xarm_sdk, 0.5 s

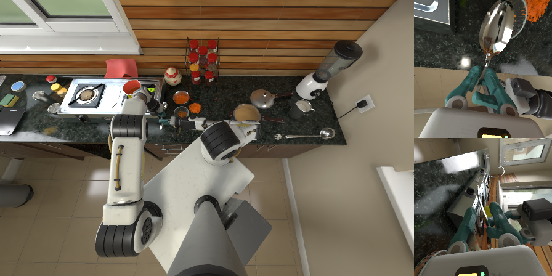R 446 -125 171, 77 62 -17, 3 23 97, 24. L 482 -152 184, -9 -16 -98, -73 -66 17, 6. Camera -17 -42 913, 26 -25 -93, -70 -71 0
right.set_servo_cartesian([446.0, -125.4, 171.1, 99.7, 8.9, 130.4])
right.set_gripper_position(283)
left.set_servo_cartesian([482.3, -152.1, 184.1, 170.0, -3.1, -47.3])
left.set_gripper_position(66)

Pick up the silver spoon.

right.set_servo_cartesian([446.1, -124.7, 170.7, 99.7, 8.9, 130.3])
right.set_gripper_position(0)
left.set_servo_cartesian([482.3, -152.1, 184.2, 170.0, -3.1, -47.3])
left.set_gripper_position(1)
